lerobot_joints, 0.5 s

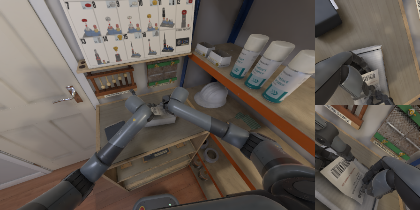R joints 32 41 -46 102 27 -66 49, 612 -126 92, -3 4 -100, 99 14 -2, 6, tips 18 36 124, 25 59 125, 6 59 124, -13 40 67. L joints 24 12 -39 101 18 -80 168, 597 -37 121, 55 -73 -41, 3 -47 88, 34, tips 16 -24 123, 26 -74 124, 6 -74 125, -13 -40 68. Torso joints 778. Base. Head -7 47. Camera 128 -11 653, 68 -8 -73, -12 -99 0
{"right_j1.pos": 32.1, "right_j2.pos": 41.2, "right_j3.pos": -46.2, "right_j4.pos": 102.2, "right_j5.pos": 27.2, "right_j6.pos": -66.0, "right_j7.pos": 48.6, "right_grip.pos": 6, "right_thumb_x.pos": 18.5, "right_thumb_y.pos": 36.5, "right_thumb_z.pos": 124.1, "right_index_x.pos": 24.6, "right_index_y.pos": 58.9, "right_index_z.pos": 124.8, "right_middle_x.pos": 5.6, "right_middle_y.pos": 59.5, "right_middle_z.pos": 124.4, "right_ring_x.pos": -13.1, "right_ring_y.pos": 40.3, "right_ring_z.pos": 67.1, "left_j1.pos": 24.1, "left_j2.pos": 11.9, "left_j3.pos": -38.9, "left_j4.pos": 101.2, "left_j5.pos": 18.1, "left_j6.pos": -79.8, "left_j7.pos": 167.6, "left_grip.pos": 35, "left_thumb_x.pos": 16.3, "left_thumb_y.pos": -23.5, "left_thumb_z.pos": 123.4, "left_index_x.pos": 26.0, "left_index_y.pos": -73.8, "left_index_z.pos": 124.4, "left_middle_x.pos": 5.6, "left_middle_y.pos": -73.9, "left_middle_z.pos": 124.9, "left_ring_x.pos": -13.1, "left_ring_y.pos": -40.1, "left_ring_z.pos": 67.6, "t1.pos": 777.9, "forward.pos": 0.0, "left.pos": 0.0, "turn_left.pos": 0.0, "pan.pos": -6.9, "tilt.pos": 46.9}

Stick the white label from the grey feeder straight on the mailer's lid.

{"right_j1.pos": 32.4, "right_j2.pos": 40.7, "right_j3.pos": -46.5, "right_j4.pos": 102.3, "right_j5.pos": 26.8, "right_j6.pos": -66.8, "right_j7.pos": 49.0, "right_grip.pos": 10, "right_thumb_x.pos": 16.7, "right_thumb_y.pos": 33.2, "right_thumb_z.pos": 123.7, "right_index_x.pos": 24.7, "right_index_y.pos": 59.6, "right_index_z.pos": 124.4, "right_middle_x.pos": 5.6, "right_middle_y.pos": 59.5, "right_middle_z.pos": 124.7, "right_ring_x.pos": -13.1, "right_ring_y.pos": 39.6, "right_ring_z.pos": 66.7, "left_j1.pos": 17.5, "left_j2.pos": 13.4, "left_j3.pos": -26.8, "left_j4.pos": 112.3, "left_j5.pos": 20.3, "left_j6.pos": -88.5, "left_j7.pos": 157.2, "left_grip.pos": 31, "left_thumb_x.pos": 16.4, "left_thumb_y.pos": -23.3, "left_thumb_z.pos": 123.4, "left_index_x.pos": 25.8, "left_index_y.pos": -69.4, "left_index_z.pos": 124.6, "left_middle_x.pos": 5.6, "left_middle_y.pos": -70.3, "left_middle_z.pos": 124.9, "left_ring_x.pos": -13.1, "left_ring_y.pos": -40.1, "left_ring_z.pos": 66.4, "t1.pos": 778.2, "forward.pos": 0.0, "left.pos": 0.0, "turn_left.pos": 0.0, "pan.pos": -6.9, "tilt.pos": 46.9}
